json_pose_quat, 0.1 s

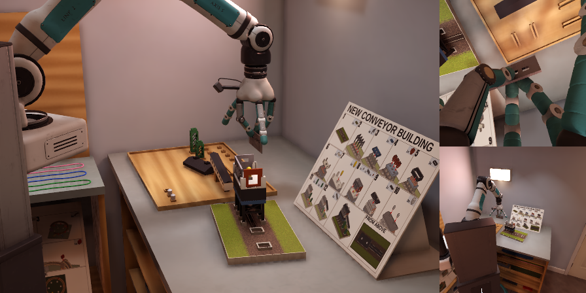R 549 -341 175, 0 2 -100, 86 -51 -1, 4, tips 0 -9 146, 102 -33 138, 7 9 147, -6 6 146, -106 -35 135. Base. Camera -912 -1141 661, 81 50 -30, 52 -85 -2
{"arm": {"position": [0.549, -0.341, 0.175], "rotation": [0.010, -0.869, -0.494, -0.005], "gripper": 0.004, "thumb": [0.000, -0.009, 0.146], "index": [0.102, -0.033, 0.138], "middle": [0.007, 0.009, 0.147], "ring": [-0.006, 0.006, 0.146], "little": [-0.106, -0.035, 0.135]}, "base": [0.000, 0.000, 0.000]}

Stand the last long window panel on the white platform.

{"arm": {"position": [0.504, -0.381, 0.191], "rotation": [0.015, -0.880, -0.475, -0.005], "gripper": 0.000, "thumb": [0.000, -0.007, 0.145], "middle": [0.005, 0.007, 0.146], "ring": [-0.003, 0.004, 0.144], "little": [-0.107, -0.035, 0.134]}}
